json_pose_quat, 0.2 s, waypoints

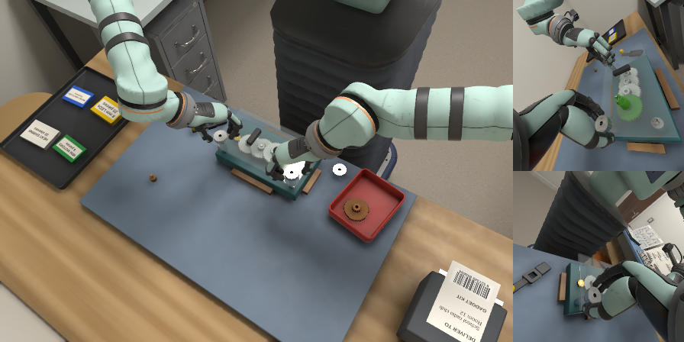R 430 -80 920, -1 1 -100, -77 64 1, 30, tips 13 18 105, 18 61 105, 3 61 105. L 428 90 918, -1 1 -100, -58 81 1, 32, tips 13 -17 105, 18 -61 106, 4 -61 105. Base. Camera 734 285 1558, -37 -34 -86, -55 83 -10
{"right": {"position": [0.430, -0.080, 0.920], "rotation": [0.000, 0.426, -0.905, -0.006], "gripper": 0.030, "thumb": [0.013, 0.018, 0.105], "index": [0.018, 0.061, 0.105], "middle": [0.003, 0.061, 0.105]}, "left": {"position": [0.428, 0.090, 0.918], "rotation": [0.006, 0.304, -0.953, -0.005], "gripper": 0.032, "thumb": [0.013, -0.017, 0.105], "index": [0.018, -0.061, 0.106], "middle": [0.004, -0.061, 0.105]}, "base": [0.000, 0.000, 0.000]}

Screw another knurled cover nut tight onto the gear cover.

{"right": {"rotation": [0.001, 0.614, -0.790, 0.000]}, "left": {"position": [0.429, 0.089, 0.919], "rotation": [0.003, 0.510, -0.860, -0.001], "gripper": 0.031, "index": [0.018, -0.061, 0.105]}}
